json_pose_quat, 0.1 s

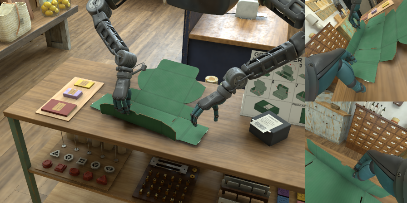R 543 -52 913, -2 18 -98, 98 18 1, 0, tips 15 41 124, 21 54 126, 4 53 125, -12 50 120. L 417 258 910, 7 2 -100, -70 71 -3, 83, tips 15 2 125, 21 -96 125, 4 -96 125, -12 -96 122. Base. Camera 1488 665 1776, -70 -44 -57, -53 85 1
{"right": {"position": [0.543, -0.052, 0.913], "rotation": [0.068, -0.637, -0.765, -0.064], "gripper": 0.000, "thumb": [0.015, 0.041, 0.124], "index": [0.021, 0.054, 0.126], "middle": [0.004, 0.053, 0.125], "ring": [-0.012, 0.050, 0.120]}, "left": {"position": [0.417, 0.258, 0.910], "rotation": [0.037, -0.380, 0.924, -0.003], "gripper": 0.083, "thumb": [0.015, 0.002, 0.125], "index": [0.021, -0.096, 0.125], "middle": [0.004, -0.096, 0.125], "ring": [-0.012, -0.096, 0.122]}, "base": [0.000, 0.000, 0.000]}

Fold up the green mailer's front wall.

{"right": {"position": [0.546, -0.052, 0.909], "rotation": [0.082, -0.638, -0.764, -0.056], "thumb": [0.018, 0.073, 0.107], "index": [0.019, 0.030, 0.115], "middle": [0.004, 0.048, 0.123], "ring": [-0.011, 0.046, 0.118]}, "left": {"position": [0.435, 0.252, 0.901], "rotation": [0.017, -0.452, 0.892, -0.008], "ring": [-0.013, -0.097, 0.122]}}
